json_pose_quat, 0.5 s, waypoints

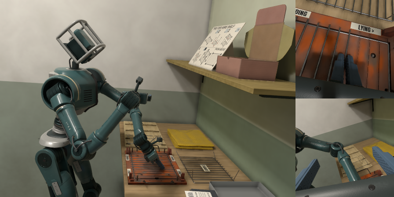R 417 -148 442, -1 100 -9, 100 1 0, 110. L 569 -43 28, 63 17 -76, 26 -96 0, 6. Base. Camera 600 -1332 691, -11 97 -21, 99 13 9
{"right": {"position": [0.417, -0.148, 0.442], "rotation": [0.480, -0.520, -0.526, -0.471], "gripper": 0.110}, "left": {"position": [0.569, -0.043, 0.028], "rotation": [0.045, -0.930, -0.125, -0.343], "gripper": 0.006}, "base": [0.000, 0.000, 0.000]}

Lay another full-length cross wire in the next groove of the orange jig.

{"left": {"position": [0.556, -0.009, 0.081], "rotation": [0.044, -0.930, -0.125, -0.342], "gripper": 0.009}}
